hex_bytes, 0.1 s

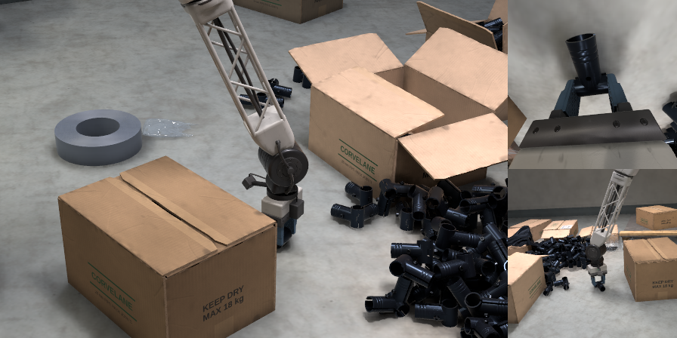R 68 1052 1612, 0 100 -1, 53 0 85, 45. Camera 1085, 0 48 88, 100 -1 0

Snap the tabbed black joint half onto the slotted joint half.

7FC80980B8028007E35B6
